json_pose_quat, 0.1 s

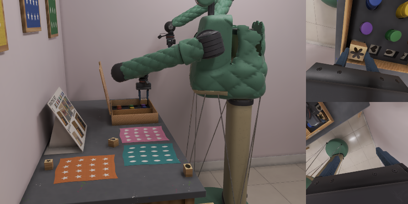R 321 -586 393, 0 0 -100, 0 -100 0, 110. L 512 -367 79, 0 1 -100, 97 24 0, 46. Base. Camera 223 1929 635, 9 -97 -24, -100 -9 -1
{"right": {"position": [0.321, -0.586, 0.393], "rotation": [0.001, -1.000, 0.000, 0.001], "gripper": 0.110}, "left": {"position": [0.512, -0.367, 0.079], "rotation": [0.000, -0.615, -0.788, -0.003], "gripper": 0.046}, "base": [0.000, 0.000, 0.000]}

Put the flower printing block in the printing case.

{"right": {"rotation": [0.001, -1.000, 0.000, 0.000]}, "left": {"position": [0.511, -0.367, 0.073], "gripper": 0.038}}
